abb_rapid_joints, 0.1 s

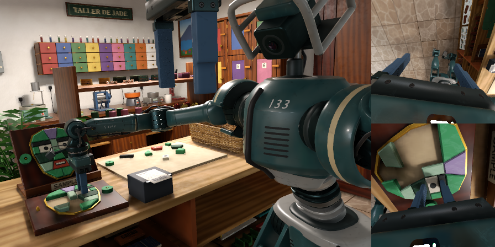R joints 71 56 -67 67 -103 93 -4, 532 -450 47, 0 0 -100, 22 -98 0, 34. L joints -28 141 58 82 134 -109 37, 408 252 423, 0 0 -100, 0 -100 0, 110. Torso joints 377. Base. Camera 528 572 438, -35 -92 -19, -93 36 -5
T_ROB_R: MoveAbsJ [70.9,55.5,-66.7,66.6,-103.0,92.6,-4.2], vmax, fine, tool0;
T_ROB_R: g_MoveTo 34.2;
T_ROB_L: MoveAbsJ [-27.6,141.5,58.3,81.7,133.7,-108.9,37.0], vmax, fine, tool0;
T_ROB_L: g_MoveTo 110.0;
Set_torso [376.5];
Set_base [0.0,0.0,0.0];

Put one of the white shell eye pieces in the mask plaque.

T_ROB_R: MoveAbsJ [71.0,55.5,-66.7,66.6,-103.0,92.7,-4.1], vmax, fine, tool0;
T_ROB_R: g_MoveTo 43.7;
Set_base [0.0,0.1,0.0];
